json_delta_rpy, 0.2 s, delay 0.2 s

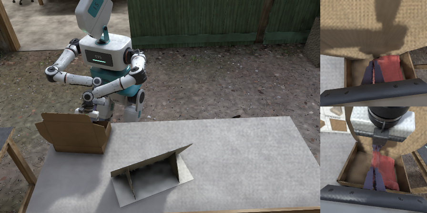R 484 90 904, 74 9 -67, 28 -94 19, 5. L 602 126 904, 46 -4 -89, 28 -94 19, 6. Base. Camera 1382 942 2045, -69 -28 -66, -36 93 -2

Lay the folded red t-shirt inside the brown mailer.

{"right": {"position": {"x": -1.8, "y": 9.4, "z": -7.3}, "rotation": {"roll": -0.3, "pitch": -0.3, "yaw": -0.1}}, "left": {"position": {"x": -2.5, "y": 9.0, "z": -8.3}, "rotation": {"roll": -0.4, "pitch": -0.1, "yaw": -0.1}, "grip": 0.04}}
